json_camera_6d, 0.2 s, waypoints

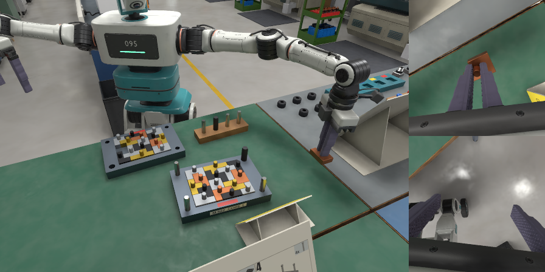R -673 -180 909, 1 77 63, -92 -24 31, 128. L 370 43 803, 2 78 63, 5 63 -78, 13. Base. Camera 638, -2 -78 -63
{"right": {"position": [-0.673, -0.180, 0.909], "rotation": [-0.387, 0.586, -0.712, -0.922, -0.236, 0.307], "gripper": 0.128}, "left": {"position": [0.370, 0.043, 0.803], "rotation": [0.999, -0.042, 0.024, 0.045, 0.629, -0.776], "gripper": 0.013}, "base": [0.000, 0.000, 0.000]}

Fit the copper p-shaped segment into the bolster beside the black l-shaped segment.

{"right": {"position": [-0.673, -0.180, 0.909], "rotation": [-0.387, 0.586, -0.712, -0.922, -0.235, 0.308], "gripper": 0.128}, "left": {"position": [0.364, 0.022, 0.786], "rotation": [1.000, -0.023, 0.000, 0.015, 0.631, -0.776], "gripper": 0.000}, "base": [0.000, 0.000, 0.000]}
